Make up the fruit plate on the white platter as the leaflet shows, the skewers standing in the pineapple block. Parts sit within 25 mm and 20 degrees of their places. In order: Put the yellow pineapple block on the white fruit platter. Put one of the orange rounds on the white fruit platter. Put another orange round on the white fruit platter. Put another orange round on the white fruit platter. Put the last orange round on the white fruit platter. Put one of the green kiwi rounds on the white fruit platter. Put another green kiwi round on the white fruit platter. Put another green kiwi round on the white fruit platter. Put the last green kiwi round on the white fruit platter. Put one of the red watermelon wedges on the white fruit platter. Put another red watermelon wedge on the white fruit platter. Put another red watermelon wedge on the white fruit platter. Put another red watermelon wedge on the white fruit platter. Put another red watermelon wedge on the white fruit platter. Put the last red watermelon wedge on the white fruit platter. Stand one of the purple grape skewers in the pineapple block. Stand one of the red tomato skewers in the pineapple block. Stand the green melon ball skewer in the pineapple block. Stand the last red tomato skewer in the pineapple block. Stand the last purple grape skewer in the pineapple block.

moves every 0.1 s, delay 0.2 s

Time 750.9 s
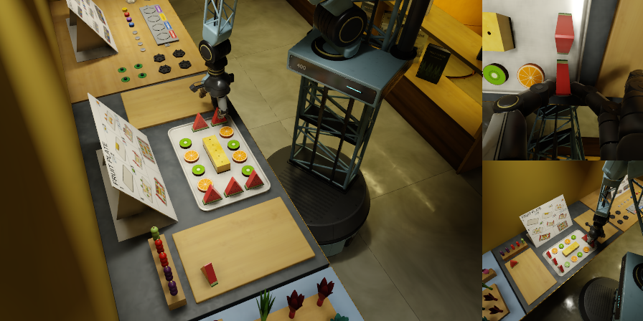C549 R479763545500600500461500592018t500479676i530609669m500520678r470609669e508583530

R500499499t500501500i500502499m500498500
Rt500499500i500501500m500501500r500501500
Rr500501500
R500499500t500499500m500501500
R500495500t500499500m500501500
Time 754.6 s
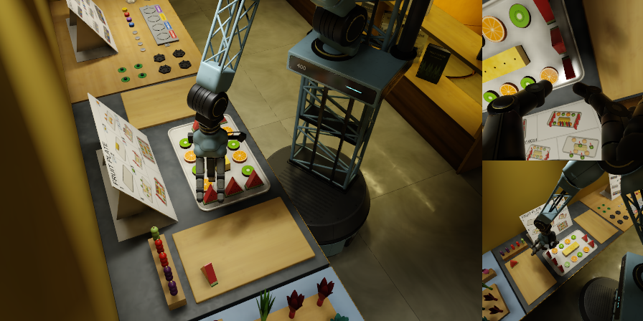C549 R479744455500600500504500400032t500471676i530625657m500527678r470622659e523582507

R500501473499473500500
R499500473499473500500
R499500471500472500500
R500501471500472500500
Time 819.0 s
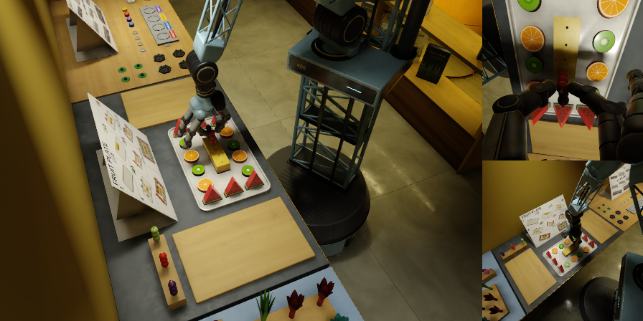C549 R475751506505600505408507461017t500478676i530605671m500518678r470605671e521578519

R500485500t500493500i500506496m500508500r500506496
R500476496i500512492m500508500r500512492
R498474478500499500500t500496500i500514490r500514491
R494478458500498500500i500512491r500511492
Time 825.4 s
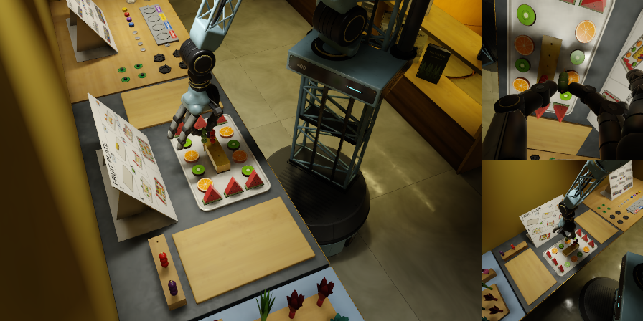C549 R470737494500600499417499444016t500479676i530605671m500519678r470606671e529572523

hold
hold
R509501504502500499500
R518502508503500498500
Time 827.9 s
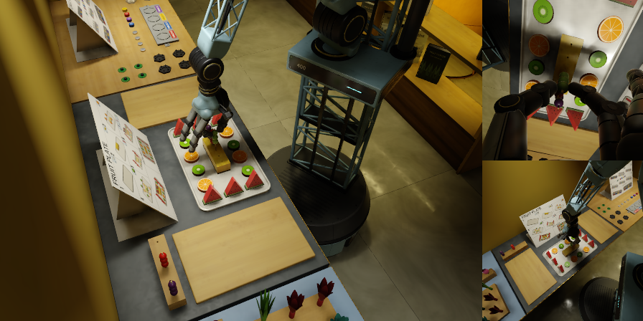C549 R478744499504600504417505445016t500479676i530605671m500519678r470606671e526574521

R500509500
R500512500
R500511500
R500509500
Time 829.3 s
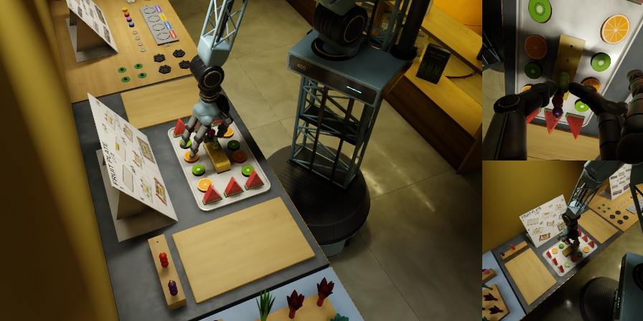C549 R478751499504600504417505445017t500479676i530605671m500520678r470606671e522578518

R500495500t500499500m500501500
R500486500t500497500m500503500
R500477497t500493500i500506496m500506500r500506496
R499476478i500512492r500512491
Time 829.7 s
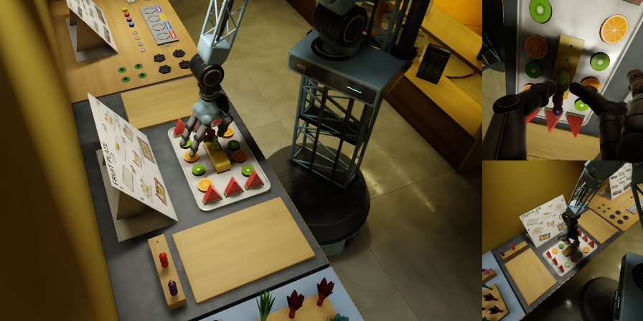C549 R478749499504600504417505445020t500478676i530605671m500521679r470606671e523577518

R498481457500501500500t500495500i500513491r500514490
R496489443500502500500i500511493r500512490
R496495439500503500500i500508494r500508493
R497498439499503500500i500506495r500505496
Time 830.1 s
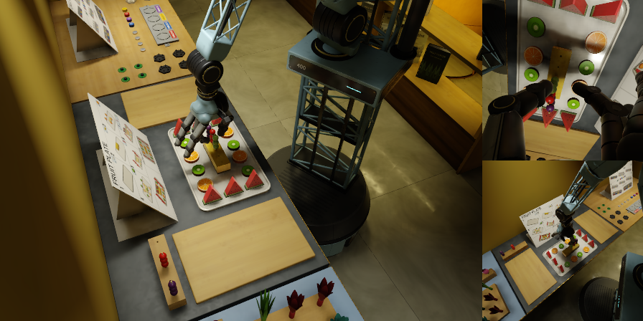C549 R478740486503600504416505446031t500472676i530616663m500526679r470617663e529574518

R497499439499503501500
R496500439499503501500i500505496r500502499
R495500439499503501500
R493501440498503501500
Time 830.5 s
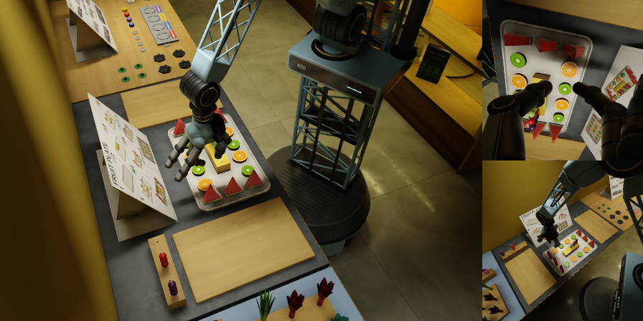C549 R476739460503600503414504450032t500471676i530620661m500527679r470624657e531579505

R492501440498503501500i500501499
R489500440499503501500
R486500441499503501500
R482501443498503501500
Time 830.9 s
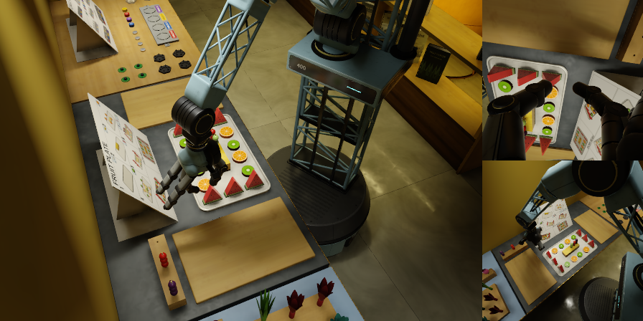C549 R473739433503600502411503454032t500471676i530625657m500527679r470625657e530588492

R477501444498503502500
R470501447498503502500
R465502451499502501500
R463504456499502501500
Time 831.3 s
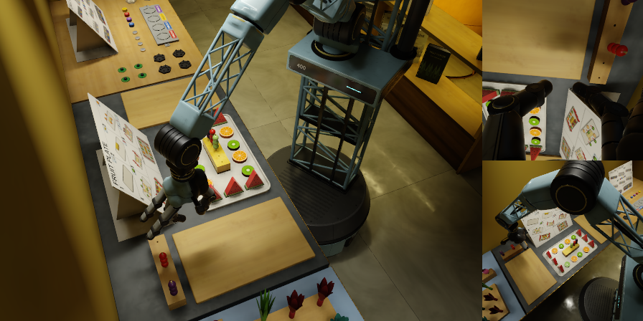C549 R464739408501600501409502458032t500471676i530625657m500527679r470625657e528602479

R465507461498502501500
R475511472
R484513485
R492509494
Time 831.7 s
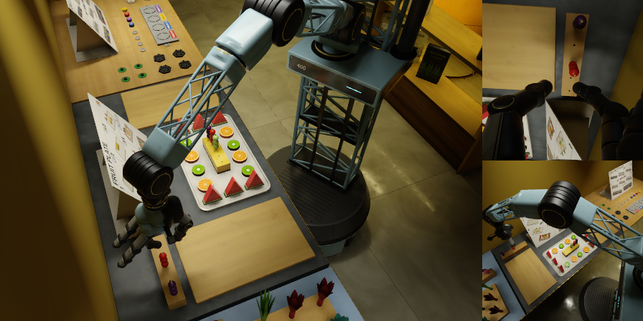C549 R449741389501600501408501461032t500471676i530625657m500527679r470625657e519622469

hold
hold
hold
R499509500t500502500m500497500
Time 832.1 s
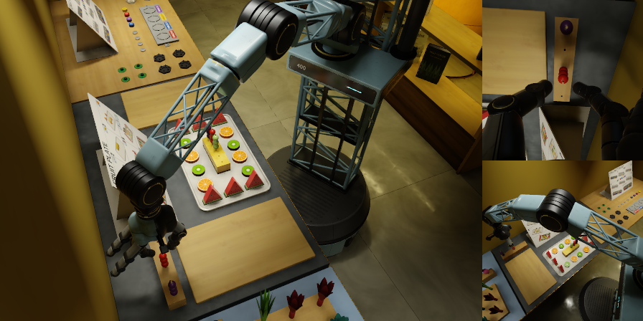C549 R446744387500600500408501461032t500471676i530625657m500527679r470625657e516630467

R499519499t500506500m500494500
R500521499
R500515499t500505500m500494500
R501508500t500506500m500494500
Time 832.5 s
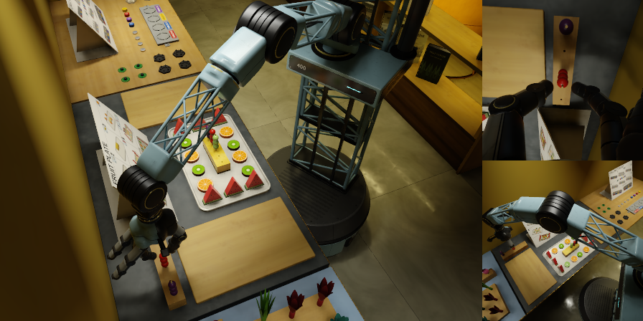C549 R446749387500600500408500461026t500474676i530625657m500523679r470625657e516632466

Rt500505500m500494500
Rt500505500m500494500
R500499501t500502499i500499501m500495498
Rt500503498i500495504m500493496r500496504
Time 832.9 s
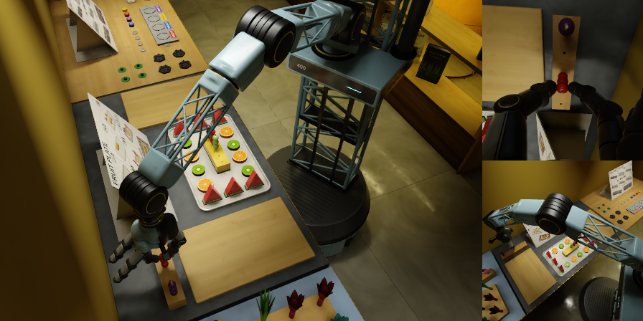C549 R446752386500600500408500461016t500479676i530625657m500519679r470625657e515634465

R499498500i500493506r500493506
R500491500t500506498i500493506m500492497r500492507
R500482500i500492506m500492498r500494505
R500473500i500493506r500495504
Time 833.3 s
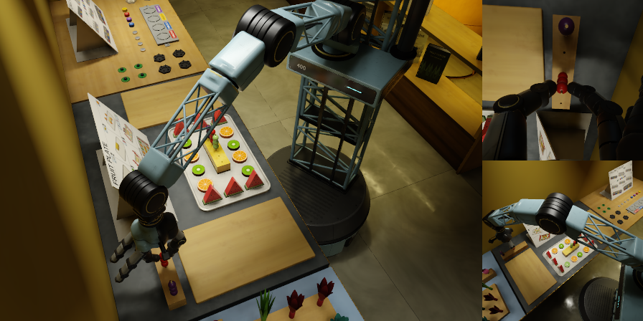C549 R446752386500600500408500461015t500479676i530620661m500517678r470620661e515634465

R501470501
R504471504i500495503
R508476510i500499501
R518483521
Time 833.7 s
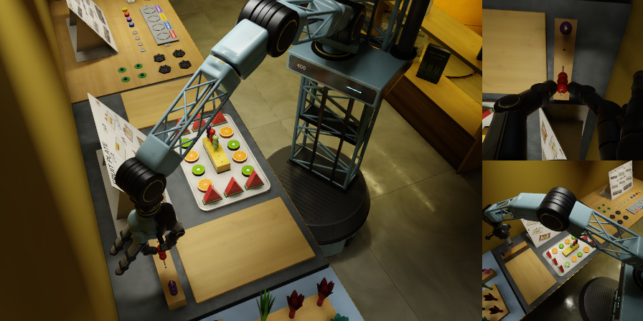C549 R447740387500600500408500461015t500479676i530613667m500517678r470615665e517628467

R528489532i500498501
R533493540i500501499
R535496545
R531499550i500499500
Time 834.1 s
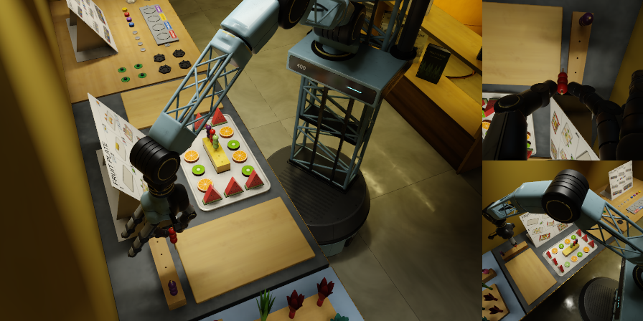C549 R456734397500600499408500461015t500479676i530610669m500517678r470615666e523613473

R526499554
R519499557
R513499559i500496502
R508499560
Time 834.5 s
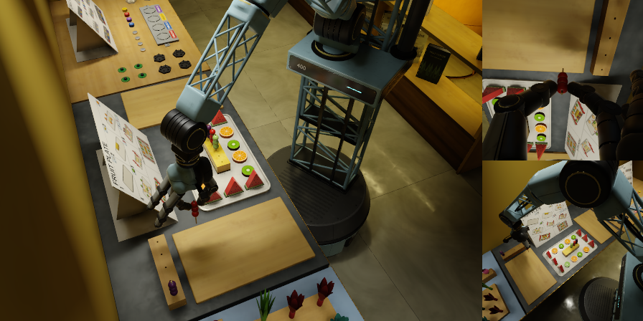C549 R469734419500600499408499461015t500479676i530609669m500517678r470614666e531594484

R505499560
R503499560
R502499560
R500500561
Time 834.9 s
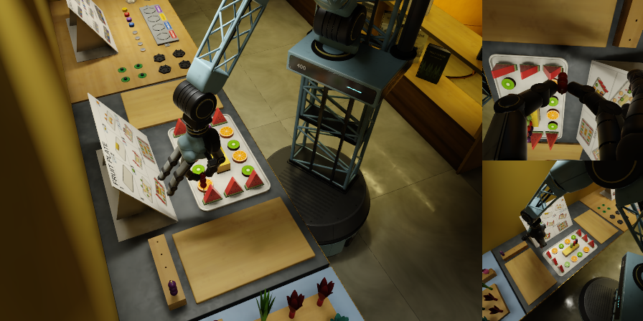C549 R472733445500600499408499461015t500479676i530606670m500517678r470614666e533582497

R499501561501501500500
R500503558
R500506554
R500509542
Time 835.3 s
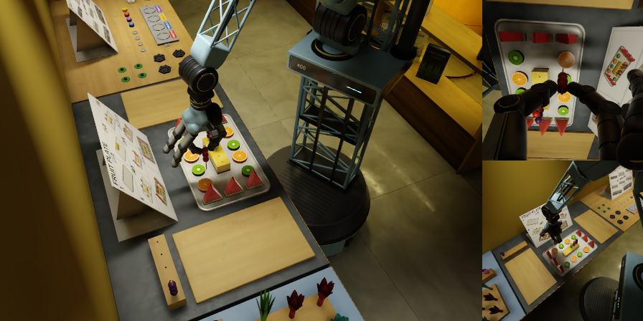C549 R472734472500600499408499462015t500479676i530606670m500517678r470614666e533575511

R500511527
R500508513
R500503504
R500500501
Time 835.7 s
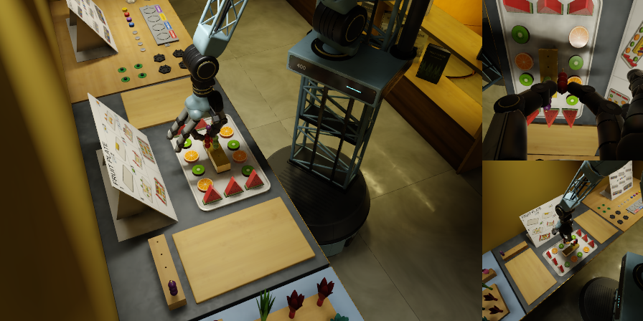C549 R473738488500600499408500462015t500479676i530606670m500517678r470614666e531573518

hold
R500500500
R507501503501500500500
R517502507502500499500
R521503508
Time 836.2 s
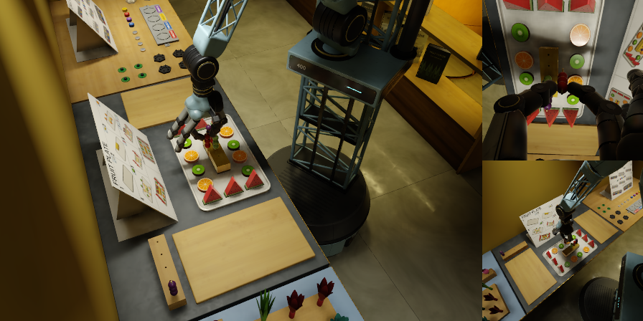C549 R473738488500600500408500462015t500479676i530606670m500517678r470614666e530573518

R518504507501500500500
R511503505
R505502501
hold
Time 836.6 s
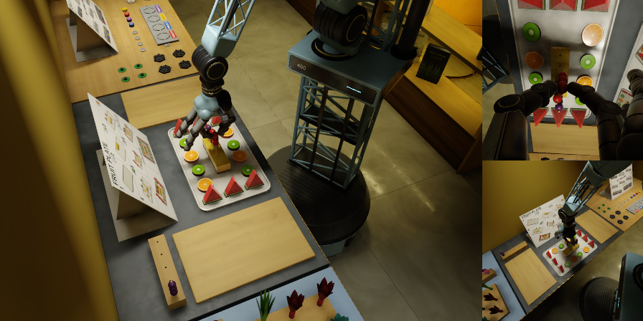C549 R480739491500600502408501462015t500479676i530606670m500517678r470614666e533571518

hold
hold
R500502501
R500504501
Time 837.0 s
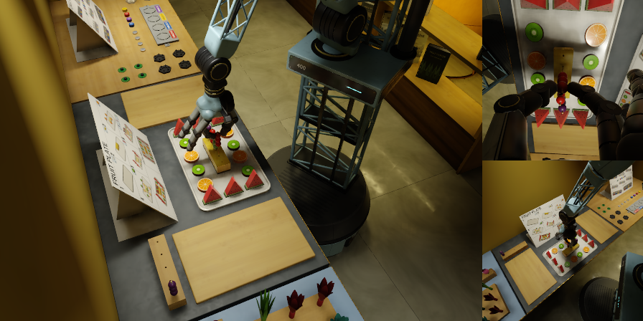C549 R481740492500600502408501462015t500479676i530606670m500517678r470614666e534571518

R500505500
R500505500
R500505500
R500505500
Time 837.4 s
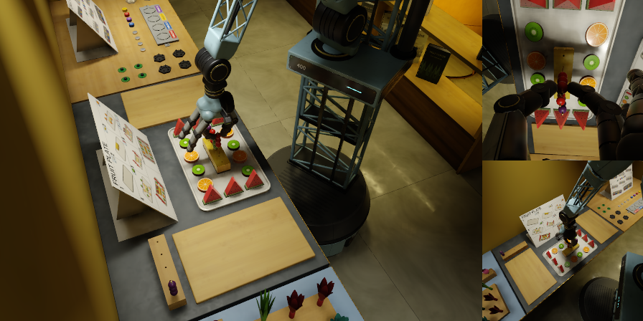C549 R481741492501600502408501462015t500479676i530606670m500517678r470614666e532572517

R501505500
R501504500
R500502500
hold
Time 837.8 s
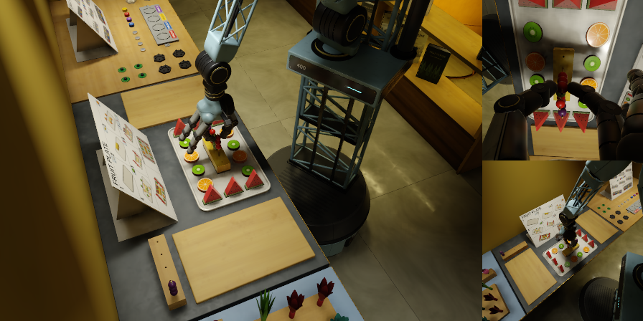C549 R481744492501600502408501462015t500479676i530606670m500517678r470614666e531573516

hold
hold
R500504500
R500509500
R500512500
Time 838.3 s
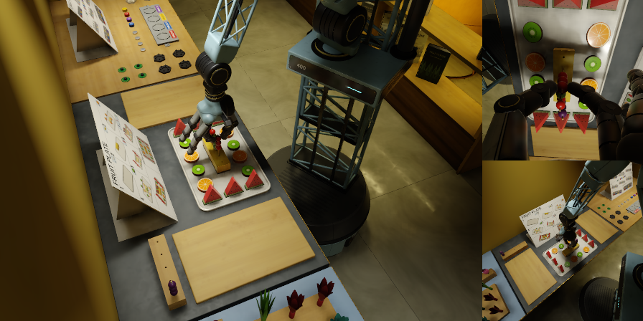C549 R481744492500600502408501462015t500479676i530606670m500517678r470614666e531574516

R500511501
R500510501
R500507500
R500504500
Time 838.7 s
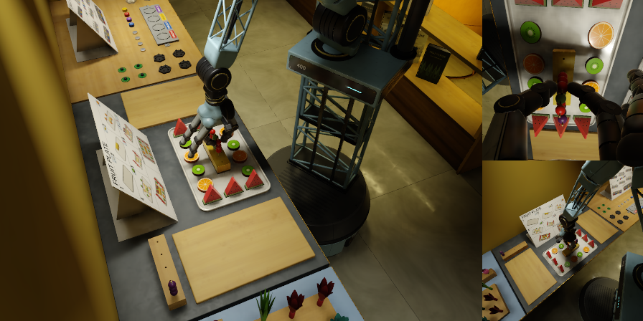C549 R481749492501600502408501462015t500479676i530606670m500517678r470614666e527576514

hold
hold
hold
Rt500503499m500496499
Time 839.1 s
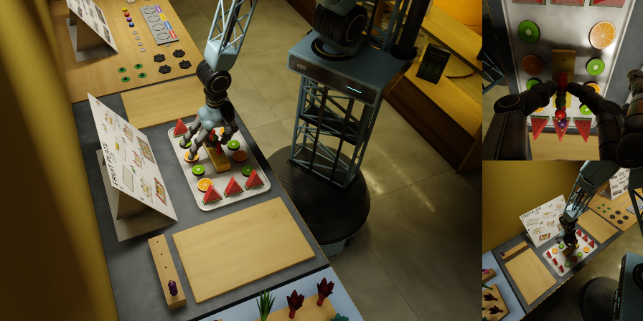C549 R481751492500600502408501462015t500479676i530606670m500517678r470614666e526577513

R500499500t500499500m500499500
Rm500501500
Rt500499500
R500498500t500499500m500501500
R500495500t500499500m500501500
R500484499t500495500i500501499m500505500r500501500
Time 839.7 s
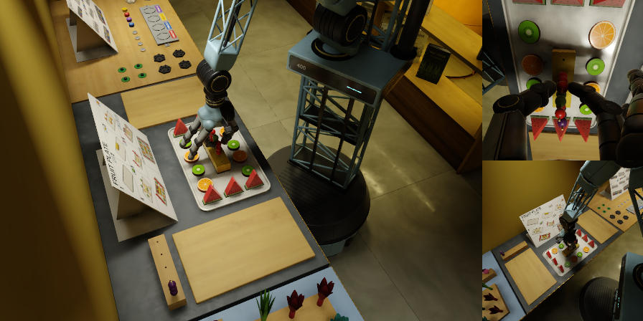C549 R481751492500600502408501462018t500478676i530606670m500519679r470614666e526577513

R499474495t500492499i500510494m500509499r500505496
R495474475t500494499i500512492m500507499r500507494
R490482452t500496500i500512491r500505496
R487490438i500510492r500505496
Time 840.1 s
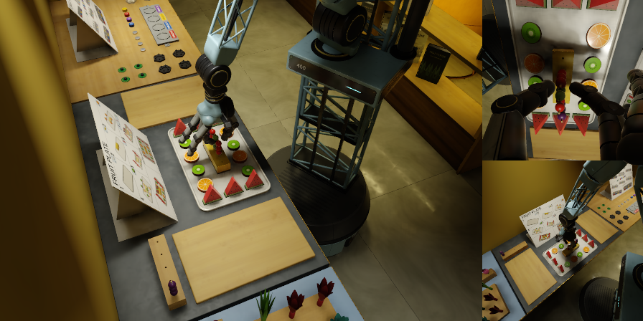C549 R481744491500600502408501462025t500474676i530608669m500523679r470615665e531574516

R487494436i500508494r500505496
R487496437r500505495
R487498436r500504496
R487499436r500504496
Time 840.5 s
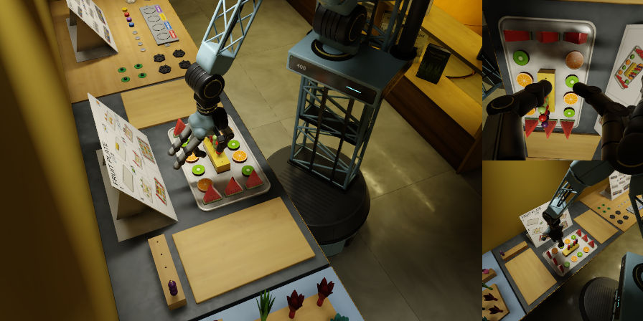C549 R476738467501600503408502462033t500470676i530622659m500527678r470621661e533577506

R487498436
R487498437498500501500
R487499436i500500499
R487499437
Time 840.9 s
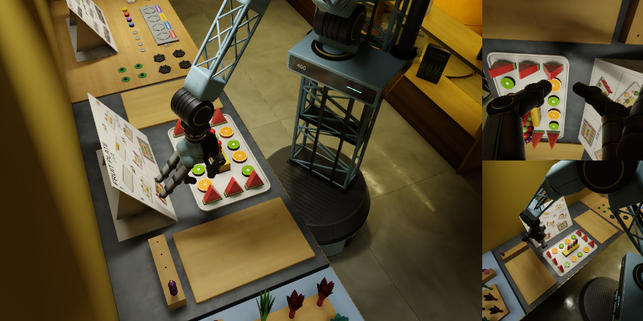C549 R470737440501600503408502462033t500470676i530624657m500527678r470621661e531587492

R487499436i500501499r500505496
R487499437i500505496
R487500437498499500500i500505496
R487501441i500503497r500501499
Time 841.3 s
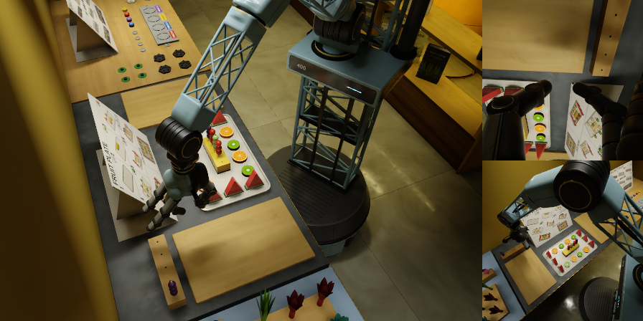C549 R464737412500600502408501462033t500470676i530621661m500527678r470622660e529601479

R488503446
R490505452
R492507458i500503497
R492509463
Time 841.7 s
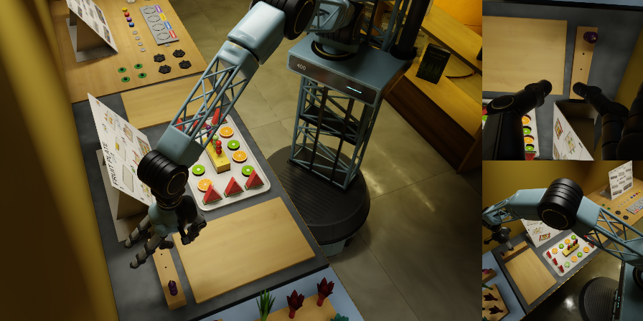C549 R459737386501600501408501461033t500470676i530623658m500527678r470625656e524620467

R492512469
R494516478
R496515488i500503497
hold
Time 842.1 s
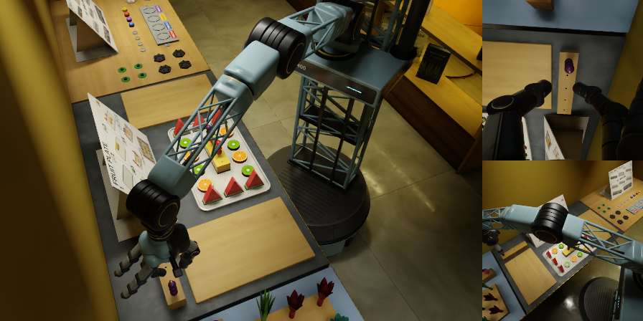C549 R456740369501600501408501461033t500470676i530623659m500527678r470625656e521641459

R500501500
R500499500499500501500
hold
hold
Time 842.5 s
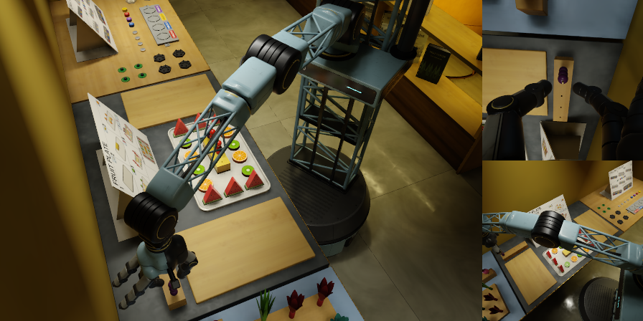C549 R455744366501600501408501461033t500470676i530622659m500527678r470625657e520648457

R499509500t500504500i500502498m500497500
R499518500t500505500m500495500
R500521500t500505500
R500515500t500505500i500503497m500495500
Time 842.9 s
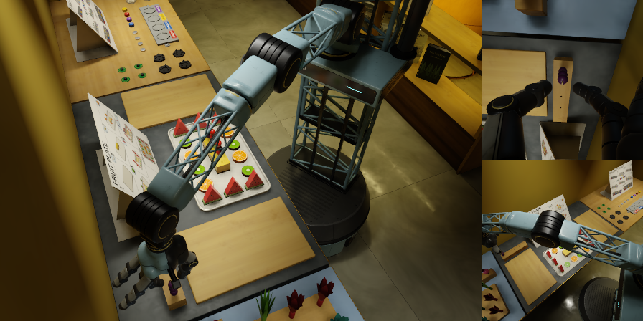C549 R455745366500600500408500461033t500471676i530622659m500527678r470625657e520648457

R500508500t500505500m500495500
Rt500505500m500495500
Rt500505500m500495500
Rt500501500m500499500
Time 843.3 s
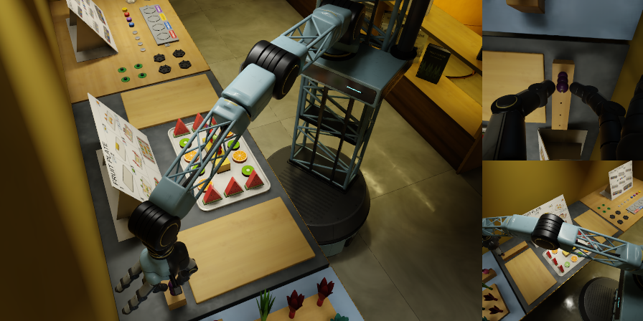C549 R455752366500600500408500461021t500477676i530621660m500521678r470625657e519652456

Rt500503499i500503498m500495498r500497502
Rt500503498i500499501m500494497r500494505
Rt500505498i500496503m500493497r500493506
R500498500i500494505m500494498r500492506
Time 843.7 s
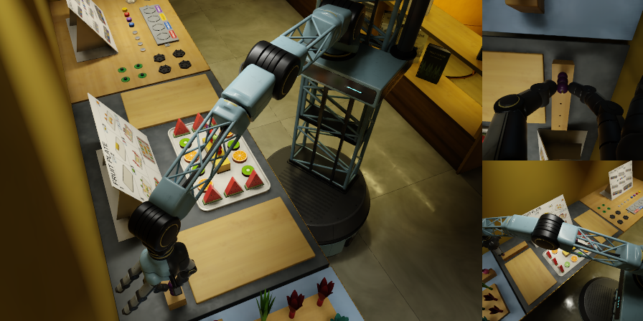C549 R455753366500600500408500461016t500479676i530622660m500519678r470623658e519652456

R500490500i500495504r500492506
R500481500i500494504r500492506
R500473501i500496503r500492505
R500470502i500496502r500493505
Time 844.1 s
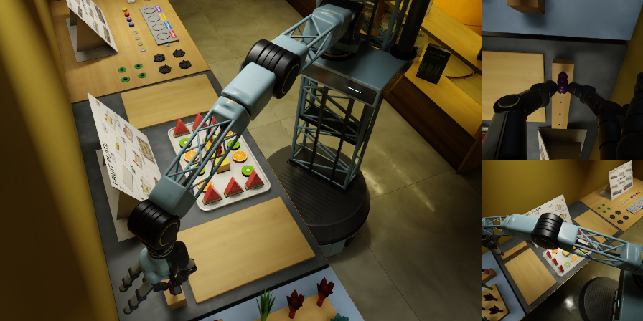C549 R455750365500600500408500461015t500479676i530616664m500518678r470614665e519651456

R501472507i500496503r500495503
R503477515
R505485527i500495503r500498501
R506491536i500498501
